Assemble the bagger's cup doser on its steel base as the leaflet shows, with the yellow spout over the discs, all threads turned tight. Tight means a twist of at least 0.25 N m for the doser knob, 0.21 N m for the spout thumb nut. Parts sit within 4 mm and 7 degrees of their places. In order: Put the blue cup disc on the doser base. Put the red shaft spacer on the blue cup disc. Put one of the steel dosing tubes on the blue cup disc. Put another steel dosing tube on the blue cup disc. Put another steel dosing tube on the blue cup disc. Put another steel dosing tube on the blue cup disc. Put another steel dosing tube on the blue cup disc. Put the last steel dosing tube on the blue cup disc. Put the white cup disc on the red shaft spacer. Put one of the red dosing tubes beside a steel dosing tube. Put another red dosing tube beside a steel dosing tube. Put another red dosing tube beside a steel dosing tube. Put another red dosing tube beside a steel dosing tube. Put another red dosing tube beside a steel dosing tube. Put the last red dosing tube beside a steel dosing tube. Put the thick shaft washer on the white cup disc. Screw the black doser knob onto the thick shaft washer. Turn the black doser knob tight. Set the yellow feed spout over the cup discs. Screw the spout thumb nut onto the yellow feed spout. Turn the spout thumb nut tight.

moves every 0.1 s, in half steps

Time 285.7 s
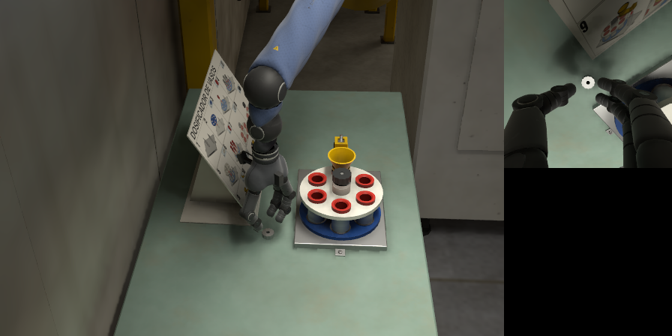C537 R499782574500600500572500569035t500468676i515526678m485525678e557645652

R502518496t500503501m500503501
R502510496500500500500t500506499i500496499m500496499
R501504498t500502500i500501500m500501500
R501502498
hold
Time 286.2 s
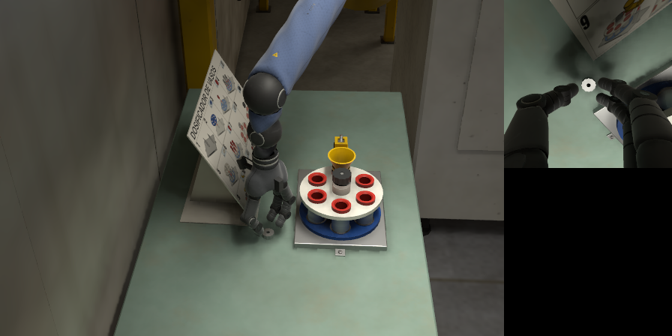C537 R499785574500600500572500569033t500472677i515527678m485527678e557647651

Rt500499500
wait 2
R504500497
R502504496
R501508498
R501508498
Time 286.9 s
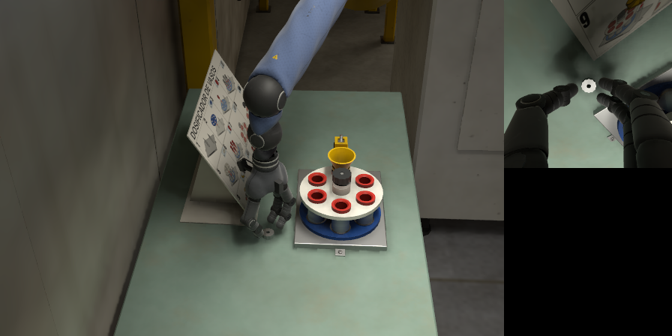C537 R499787574500600500572500569034t500471676i515528678m485527678e556648651

R501508498
R501508498
R503508499
R504508497
R501510498
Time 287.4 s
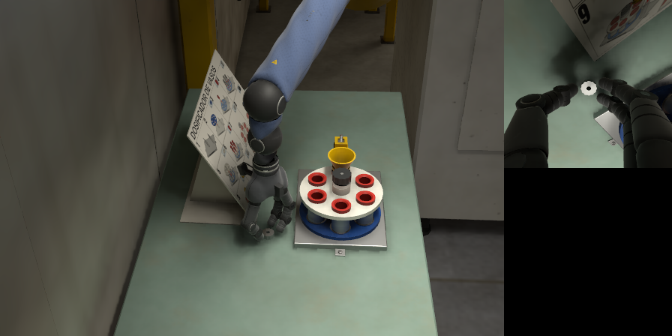C537 R499789574500600500572500569034t500471676i515528678m485527678e556650650

R501510498
R501506498
R502502496
R504502497
R503502499
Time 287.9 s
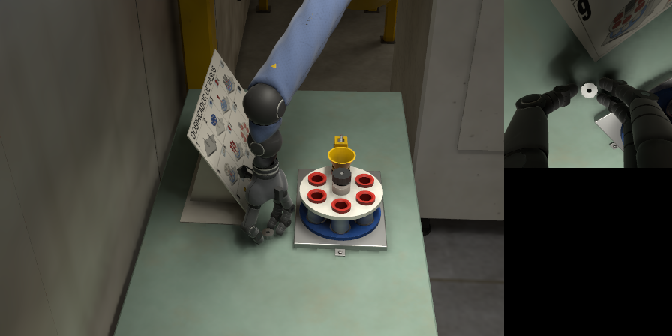C537 R499791574500600500572500569034t500471676i515527678m485527678e556651650

R501496498
hold
R501498498
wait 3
Rt500506500i500494500m500494500
Rt500504500i500498500m500498500
Rt500512496i500490497m500490497
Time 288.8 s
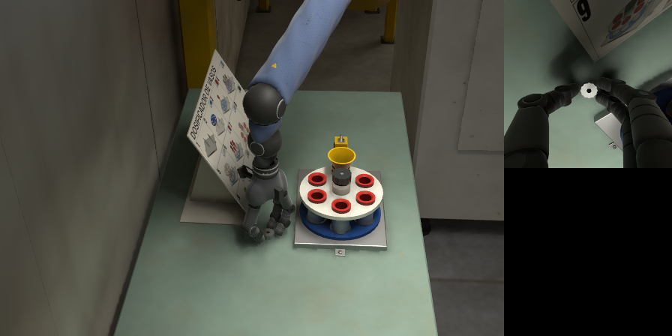C537 R499791574500600500572500569028t500474676i515525678m485524678e556651650

Rt500522491i500483494m500483494
R503490499t500525489i500479493m500480493
R505472504500498500500t500521491i500482494
R508454517500494500500t500521491m500482494
R515440543500484500500
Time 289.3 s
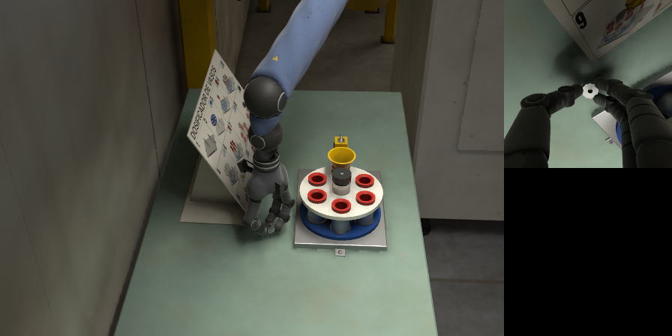C537 R500786576500600500571500571017t500480674i515520677m485520677e557648653

R526436563500476500500
R531436574500474500500m500482493
R539440578500474500500
R546442577501474498500e548446571
R555444572501474498500
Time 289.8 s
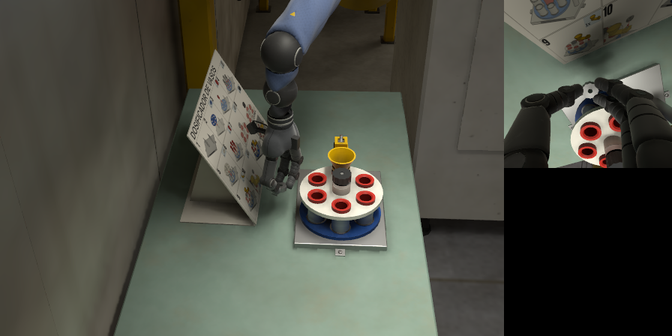C537 R509770596499600500552501586017t500480674i515520677m485520677e569633672

R562446566501474498500
R568448563501474498500
R574450559501474498500
R580452555501474498500
R582456552501474498500e567466560
